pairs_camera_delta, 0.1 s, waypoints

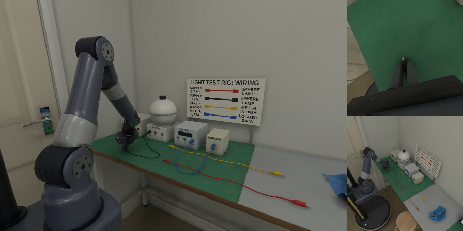R -277 181 921, -32 75 57, 74 -18 65, 12. Base. Camera 412, -2 -97 -24

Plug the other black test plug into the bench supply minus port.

position x=+0 y=-29 z=-7 rotation rx=+0.0 ry=+5.0 rz=+1.3 grip=-12 | base forward=+0 left=+1 turn_left=+0.0
